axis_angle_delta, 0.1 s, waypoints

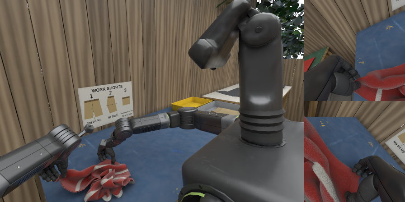R 621 41 19, 2 1 -100, 96 29 2, 52, tips 15 13 124, 21 80 125, 4 81 126, -13 81 121, -27 83 110. L 573 240 99, 12 -8 -99, -94 -34 -8, 1, tips 15 -36 125, 22 -54 126, 3 -50 127, -13 -47 121, -27 -49 109. Base. Camera -1 308 491, 71 -66 -26, -68 -73 -3

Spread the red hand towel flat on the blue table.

right position: 0.0 0.0 -0.3; rotation: 0.90 -0.42 0.05 0.6; gripper: 5.2; thumb: 0.0 0.0 0.0; index: 0.0 0.0 0.0; ring: 0.0 -0.1 0.0; little: 0.0 0.0 0.0
left position: 0.0 0.0 0.0; rotation: -0.70 0.36 0.62 0.8; gripper: 0.0; thumb: 0.2 -2.1 -0.8; index: -0.2 1.3 -0.5; middle: 0.1 0.9 -0.4; ring: 0.0 0.0 0.0; little: 0.0 -0.1 0.0
base: 0.0 0.0 0.0
